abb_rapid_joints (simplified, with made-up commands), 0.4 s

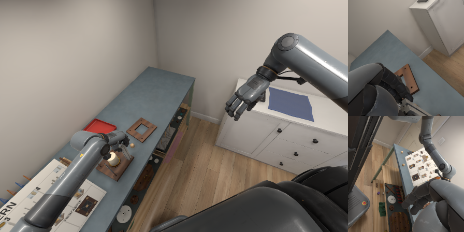R joints -17 81 27 113 124 -98 -78, 370 -401 405, -1 0 -100, -17 99 0, 64, tips 17 6 124, 27 87 125, 6 87 125, -16 87 121. L joints 17 33 -38 101 41 -56 -8, 540 97 155, 0 1 -100, -65 76 0, 17, tips 17 -30 123, 25 -63 124, 6 -62 124, -14 -58 121. Torso joints 902. Base. Camera 123 -27 803, 61 -23 -76, -35 -94 0
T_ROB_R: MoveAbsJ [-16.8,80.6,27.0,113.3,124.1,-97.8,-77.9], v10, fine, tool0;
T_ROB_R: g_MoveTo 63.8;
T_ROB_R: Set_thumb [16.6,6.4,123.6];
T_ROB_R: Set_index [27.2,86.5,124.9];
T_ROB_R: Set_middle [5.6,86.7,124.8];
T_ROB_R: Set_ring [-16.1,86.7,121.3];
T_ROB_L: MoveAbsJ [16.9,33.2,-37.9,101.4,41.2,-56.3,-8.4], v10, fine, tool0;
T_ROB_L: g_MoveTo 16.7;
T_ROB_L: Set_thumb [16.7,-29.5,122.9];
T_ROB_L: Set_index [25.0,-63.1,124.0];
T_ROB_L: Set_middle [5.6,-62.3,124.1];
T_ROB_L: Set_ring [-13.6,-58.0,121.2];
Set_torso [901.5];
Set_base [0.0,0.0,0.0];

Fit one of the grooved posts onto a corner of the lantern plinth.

T_ROB_R: g_MoveTo 64.1;
T_ROB_R: Set_thumb [16.8,5.8,123.6];
T_ROB_R: Set_index [27.4,86.2,124.9];
T_ROB_R: Set_middle [5.6,86.4,124.8];
T_ROB_R: Set_ring [-15.9,86.4,121.3];
T_ROB_L: g_MoveTo 16.2;
T_ROB_L: Set_thumb [16.5,-28.9,123.0];
T_ROB_L: Set_index [25.0,-63.8,123.7];
T_ROB_L: Set_middle [5.6,-63.3,124.1];
T_ROB_L: Set_ring [-13.9,-58.7,121.2];
